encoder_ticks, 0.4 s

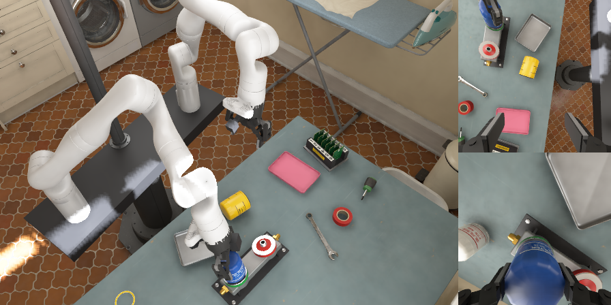R joints 48 54 73 80 -57 63 -129, 686 -219 929, 34 -6 -94, -39 90 -19, 67. L joints 25 29 3 60 -10 87 70, 540 77 1093, 1 -16 -99, -100 3 -1, 85. Camera 943 -514 1960, -38 47 -80, 81 58 -4
2597,2663,2879,2963,1401,2764,578,67,2329,2379,2086,2729,1934,3042,2843,85

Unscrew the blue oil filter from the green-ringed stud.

2517,2547,2635,2964,1634,2643,833,58,2329,2379,2086,2729,1934,3041,2843,85
